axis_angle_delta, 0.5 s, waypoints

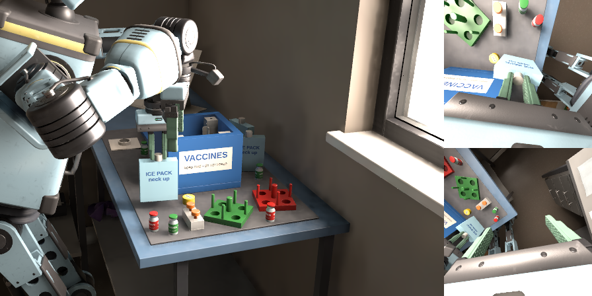R 303 -371 321, 0 0 -100, -25 -97 0, 110. L 300 -83 164, 0 0 -100, -100 2 0, 21. Base. Camera 137 -1450 715, 22 91 -36, 97 -23 3

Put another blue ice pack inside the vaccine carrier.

right position: 0.0 0.0 0.0
left position: 2.0 1.6 14.5; rotation: -0.46 -0.03 0.89 0.9; gripper: 1.0
